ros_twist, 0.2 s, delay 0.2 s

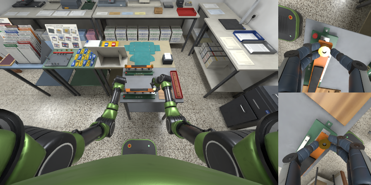R 627 -147 124, 1 0 -100, -74 -67 -1, 21, tips 0 -21 145, 12 17 146, -12 16 147. L 625 157 124, 0 0 -100, 98 18 0, 21, tips 0 21 145, 12 -18 147, -12 -17 146. Base. Camera 102 0 962, 50 0 -87, 1 -100 0

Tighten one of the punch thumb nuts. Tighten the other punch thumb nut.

right_twist: {linear: {x: -0.003, y: 0.000, z: -0.004}, angular: {x: 0.01, y: 0.00, z: 2.05}}
right_gripper: {position: 0.036}
right_thumb: {thumb_x: 0.000, thumb_y: -0.011, thumb_z: 0.000}
right_index: {index_x: 0.000, index_y: 0.011, index_z: 0.000}
right_middle: {middle_x: 0.000, middle_y: 0.014, middle_z: -0.001}
left_twist: {linear: {x: 0.000, y: 0.001, z: 0.001}, angular: {x: 0.02, y: 0.02, z: 2.00}}
left_gripper: {position: 0.036}
left_thumb: {thumb_x: 0.000, thumb_y: 0.017, thumb_z: 0.000}
left_index: {index_x: 0.000, index_y: -0.011, index_z: 0.000}
left_middle: {middle_x: 0.000, middle_y: -0.011, middle_z: 0.000}
cmd_vel: {linear: {x: 0.000, y: 0.000}, angular: {z: 0.00}}
